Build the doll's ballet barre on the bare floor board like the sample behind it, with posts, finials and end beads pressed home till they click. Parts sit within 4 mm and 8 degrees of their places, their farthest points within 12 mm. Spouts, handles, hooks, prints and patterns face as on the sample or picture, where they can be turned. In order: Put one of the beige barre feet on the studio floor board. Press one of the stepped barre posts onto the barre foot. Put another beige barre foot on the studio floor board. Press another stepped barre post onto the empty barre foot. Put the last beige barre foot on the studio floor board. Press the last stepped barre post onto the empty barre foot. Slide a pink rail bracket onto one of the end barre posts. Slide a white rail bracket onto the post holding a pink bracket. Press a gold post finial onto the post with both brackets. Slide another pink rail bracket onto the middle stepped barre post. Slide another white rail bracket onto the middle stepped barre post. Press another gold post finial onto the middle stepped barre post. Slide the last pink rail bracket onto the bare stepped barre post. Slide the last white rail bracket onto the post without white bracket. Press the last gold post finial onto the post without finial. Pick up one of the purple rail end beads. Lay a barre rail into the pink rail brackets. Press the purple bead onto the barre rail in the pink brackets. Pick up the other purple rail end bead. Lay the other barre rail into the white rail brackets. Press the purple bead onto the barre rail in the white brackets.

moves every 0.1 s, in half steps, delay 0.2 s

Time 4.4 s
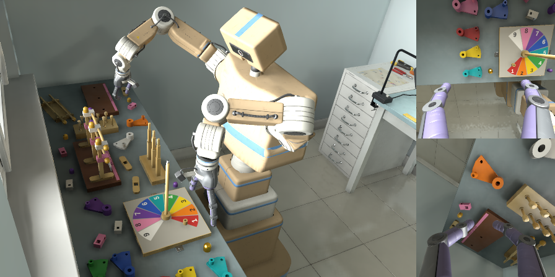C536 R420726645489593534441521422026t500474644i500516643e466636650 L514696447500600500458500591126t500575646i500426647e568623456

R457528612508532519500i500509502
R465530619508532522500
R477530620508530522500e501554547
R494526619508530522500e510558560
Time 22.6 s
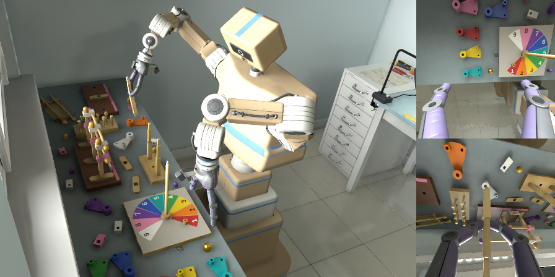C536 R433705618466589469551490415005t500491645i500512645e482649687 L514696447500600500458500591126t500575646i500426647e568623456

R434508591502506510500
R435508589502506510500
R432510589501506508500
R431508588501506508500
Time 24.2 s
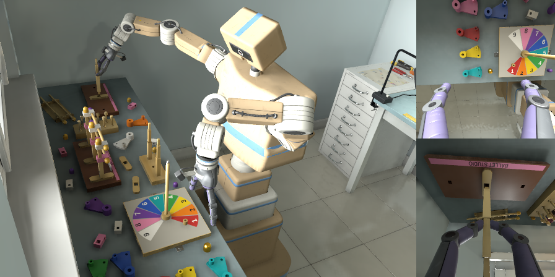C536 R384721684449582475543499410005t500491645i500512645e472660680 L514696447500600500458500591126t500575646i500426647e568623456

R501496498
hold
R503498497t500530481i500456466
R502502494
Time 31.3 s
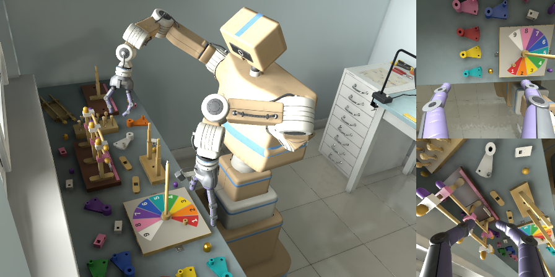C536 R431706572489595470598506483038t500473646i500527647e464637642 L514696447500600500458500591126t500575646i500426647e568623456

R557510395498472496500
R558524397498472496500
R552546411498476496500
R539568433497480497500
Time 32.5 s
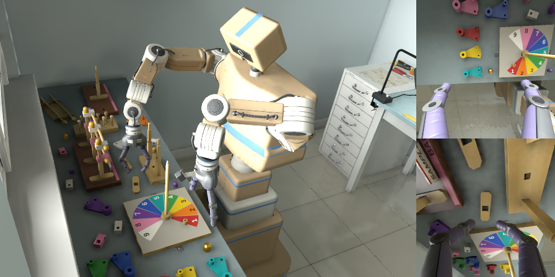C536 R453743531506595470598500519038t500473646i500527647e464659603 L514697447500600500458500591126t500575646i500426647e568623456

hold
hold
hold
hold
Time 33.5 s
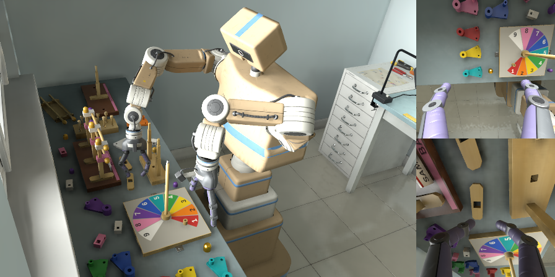C536 R452747531506595470598500519038t500473646i500527647e463662604 L514697447500600500458500591126t500575646i500426647e568623456

R488498518t500502500i500497500
R474500535t500509498i500487497
R469500542t500504499i500494498
R473498537500498500500t500511497i500483495
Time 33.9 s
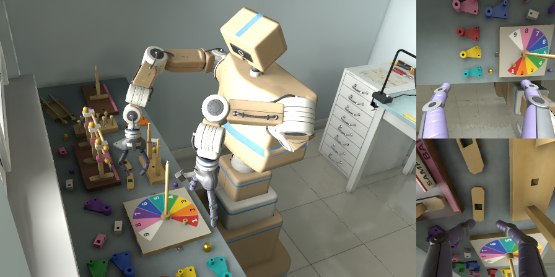C536 R450747534506595470598500519036t500474646i500526647e463662605 L514697447500600500458500591126t500575646i500426647e568623456

R484498523t500497501i500505501
R495498509i500506502
Ri500510503
hold
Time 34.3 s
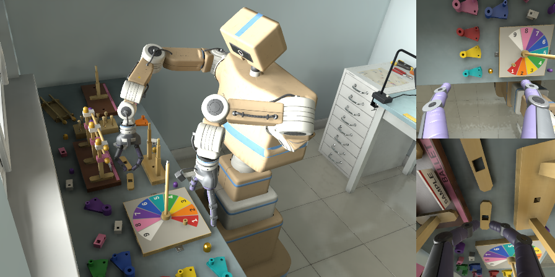C536 R446747539506595470598500520019t500480645i500516644e461661610 L514697447500600500458500591126t500575646i500426647e568623456

hold
hold
R503512500498500499500
R503528497
R504536495
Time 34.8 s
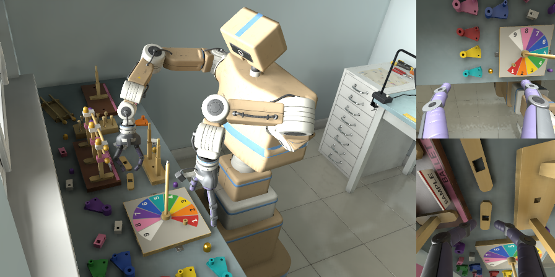C536 R446747539506595470598500520031t500476646i500524646e461661610 L514697447500600500458500591126t500575646i500426647e568623456

R502534494
R503528497
R503518500
R502508501
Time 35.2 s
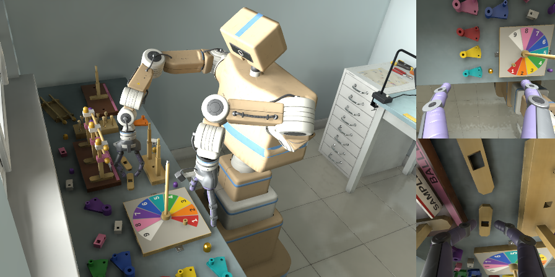C536 R446755538507595469598500520031t500476646i500524646e461667607 L514697447500600500458500591126t500575646i500426647e568623456

hold
hold
Rt500504500i500495500
hold
Rt500504500
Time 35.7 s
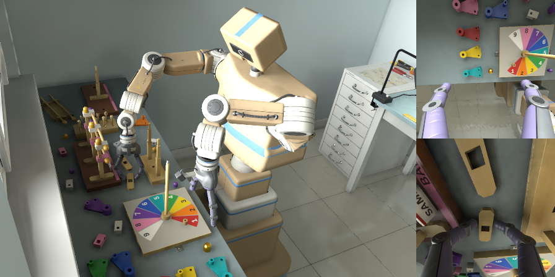C536 R446757538507595469598500520031t500476646i500524646e461668607 L514697447500600500458500591126t500575646i500426647e568623456

Rt500504500i500495500
Rt500502500i500498500
Rt500502499i500495498
Rt500505498i500490497
Rt500508497i500487495
Rt500507498i500490497
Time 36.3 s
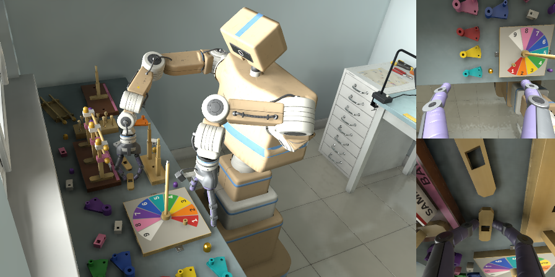C536 R446757538507595469598500520023t500480646i500520647e461668607 L514697447500600500458500591126t500575646i500426647e568623456

R503498503t500505499i500494499
Rt500504499i500496499
hold
Ri500494498
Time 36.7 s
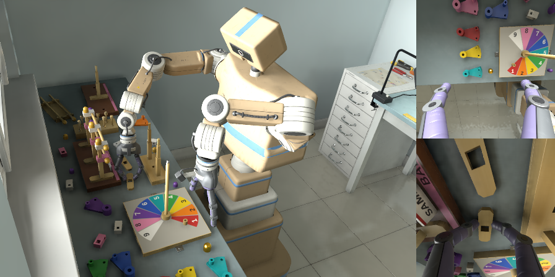C536 R446757538506595469598500520022t500480646i500518646e461668607 L514697447500600500458500591126t500575646i500426647e568623456

R502496504i500495498
R502484504
R499468507500502500500
R490454528501508498500
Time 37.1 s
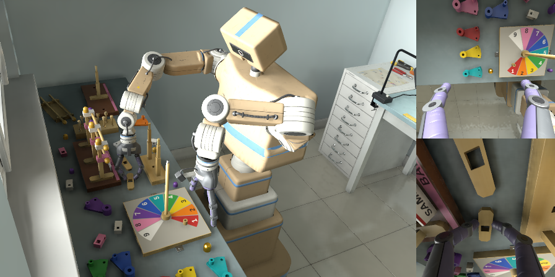C536 R446757538507595469598500520022t500480646i500519646e461668607 L514697447500600500458500591126t500575646i500426647e568623456

R481448555503516500500e489458545
R471450580503522500500e488460565
R465458593504526498500
R462464601504530498500i500494498
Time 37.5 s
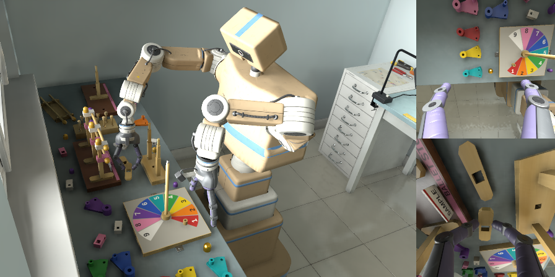C536 R442747548503595470600500510022t500480646i500519646e459660617 L514697447500600500458500591126t500575646i500426647e568623456

R462466601506530499500t500506498i500492498
R464472602506530499500i500491497
R462472603504530498500t500507498i500490497
R461474602503530500500t500506498i500491497
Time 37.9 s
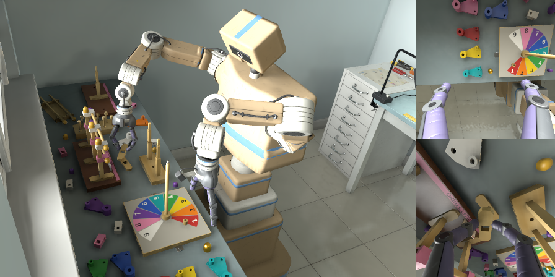C536 R434740569497596473599499487022t500480646i500519646e457656636 L514696447500600500458500591126t500575646i500426647e568624457

R461474602503530500500t500505498i500493498
R461472602503530500500t500503499i500495499e514486563
R464472602503530500500t500504499
R463472599502530501500
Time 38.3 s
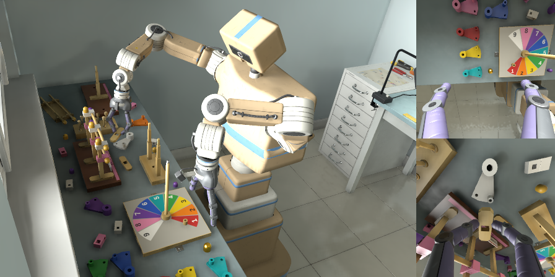C536 R426735588493597475595499468022t500480646i500519646e459654649 L514697447500600500458500591126t500575646i500426647e568624457

R463474599502530501500t500504499
R462472601502532501500t500503499
R462474601502532501500t500504499i500493498
R463478599500530503500t500505498i500492497
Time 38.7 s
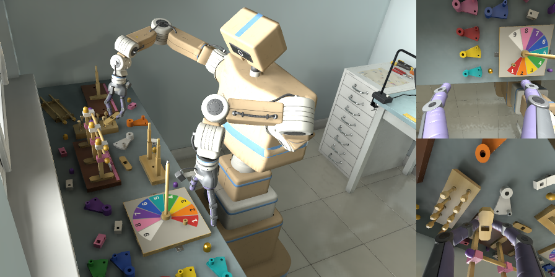C536 R417730610487597478585499447022t500480646i500519647e463653663 L514697447500600500458500591126t500575646i500426647e568623456

R462484601500532503500t500506498i500490497e516498528
R461496602500534503500t500507497i500489496
R462508601499534504500t500508497i500488496
R464530595499534504500
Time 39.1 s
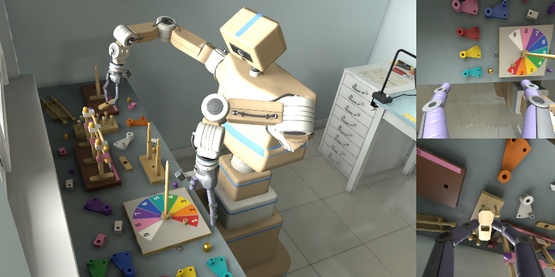C536 R408726635480596482568500426021t500480646i500518646e469653673 L514696447500600500458500591126t500575646i500426647e568623456

R467552584499532504500
R475568572499528504500
R480572556499524504500
R488562537499516504500
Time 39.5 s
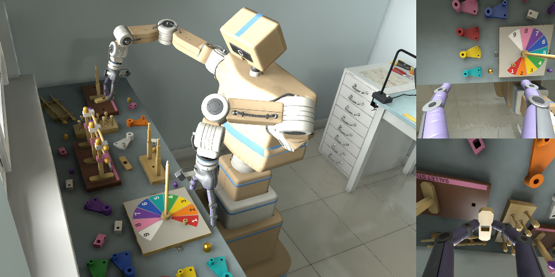C536 R400737654475596485549500413021t500481645i500518646e470660677 L514696447500600500458500591126t500575646i500426647e568623456

R495544516497508503500
R501522506499504502500
Rt500507498i500490497
Rt500504499i500494498
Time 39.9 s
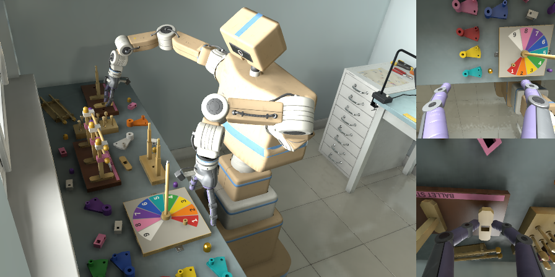C536 R398748659472595486542499409021t500481645i500518646e470665678 L514696447500600500458500591126t500575646i500426647e568623456

Rt500503499i500495498
Ri500495499
hold
R503496497
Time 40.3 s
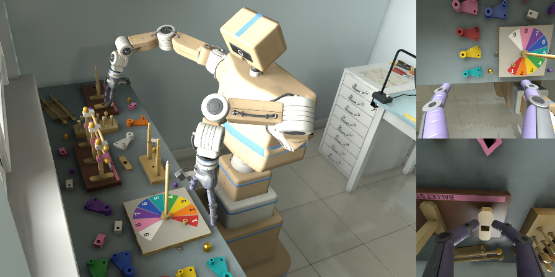C536 R398748659472595487541499409022t500480646i500519646e470665678 L514696447500600500458500591126t500575646i500426647e568623456

R502494494
hold
hold
hold
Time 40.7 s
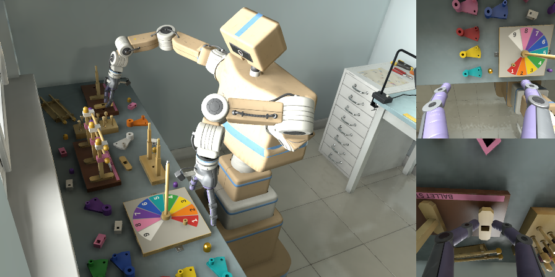C536 R398748659472595487541499409022t500480646i500519647e470665678 L514696447500600500458500591126t500575646i500426647e568623456

R504502495499498504500
R506506492497498510500
R507504495
hold
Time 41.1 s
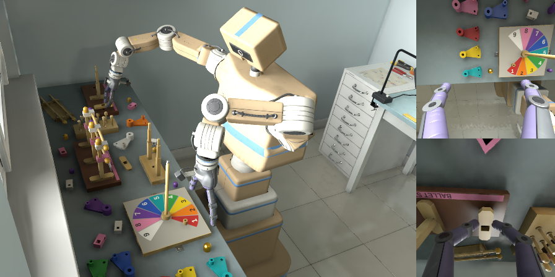C536 R398749658469594486542500409022t500480646i500519647e471666680 L514696447500600500458500591126t500575646i500426647e568623456

R503496497
hold
hold
R503502503499500502500
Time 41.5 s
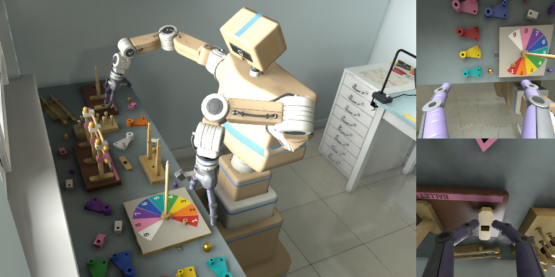C536 R398749657468594485542500409022t500480646i500519647e472666681 L514696447500600500458500591126t500575646i500426647e568623456

R502506504
R503510503499500502500
R503508500
R503504500
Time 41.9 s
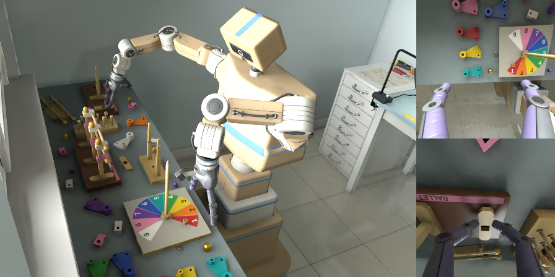C536 R398750658467593484542500409022t500480646i500519647e472667681 L514696447500600500458500591126t500575646i500426647e568623456

hold
hold
R503496500t500502500i500497499
R503494500t500501500i500499500
R503492497t500498500i500502500
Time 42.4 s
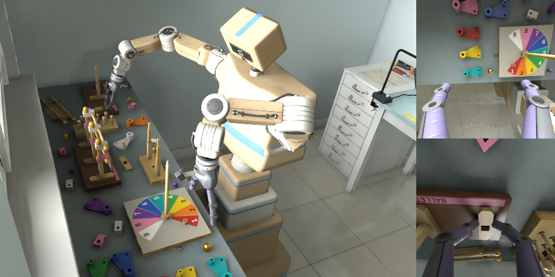C536 R398752658467593484542500409022t500480646i500519647e472668682 L514696447500600500458500591126t500575646i500426647e568623456

R503492497t500496500i500504500
R503488500t500492500i500508500
R504482501t500494500
R508472499i500505500
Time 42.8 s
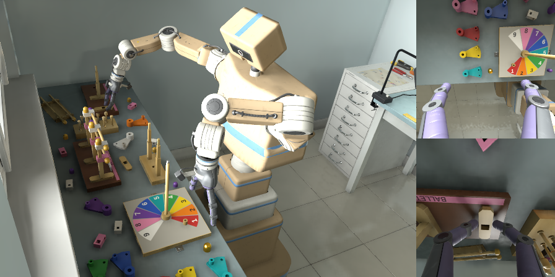C536 R398751658467593484542500409028t500477646i500521647e472667682 L514696447500600500458500591126t500575646i500426647e568623456

R515464494t500505500i500495500
R533458475t500505500i500494500e514478511
R552452452t500505500e517480517
R566456438i500495499
